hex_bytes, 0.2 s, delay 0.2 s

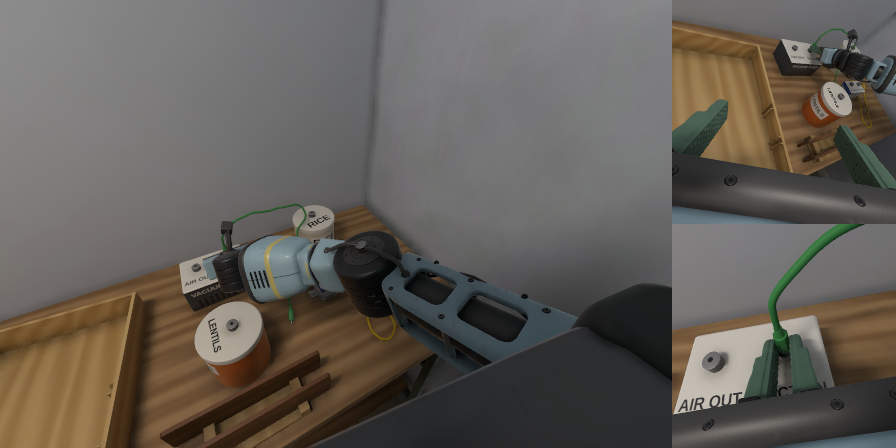R -300 524 515, -44 52 73, 86 -1 52, 13. L -497 329 12, 19 51 84, 95 -30 -3, 110. Base. Head -20 39. Camera 635, 0 63 78, 100 0 0

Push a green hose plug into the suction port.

7FE7FD7FD7F98077F5BFE800800800800800800000800800800800800
